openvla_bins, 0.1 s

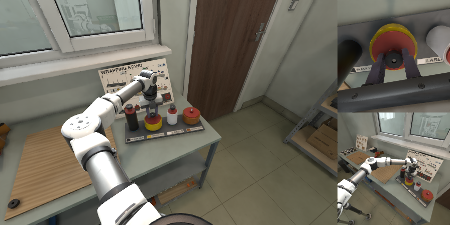R -89 11 816, 1 73 68, 95 -21 21, 32. Base. Camera 660, 0 -74 -67

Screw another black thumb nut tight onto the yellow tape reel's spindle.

128 128 128 128 128 128 59 128 128 128
